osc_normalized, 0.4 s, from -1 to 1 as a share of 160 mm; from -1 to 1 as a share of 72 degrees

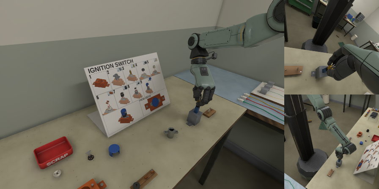R 588 -153 128, 5 -2 -100, -86 51 -6, 12, tips 19 41 148, 31 72 150, 8 71 150, -14 52 68. Base. Camera 320 458 508, 63 -58 -52, -65 -76 7

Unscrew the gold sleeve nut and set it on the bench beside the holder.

[-0.006, -0.002, 0.000, -0.002, 0.001, -0.350, 0.67, -0.001, -0.026, 0.001, 0.001, 0.030, 0.000, 0.000, 0.023, 0.002, 0.000, 0.000, 0.000, 0.000, 0.000, 0.000]
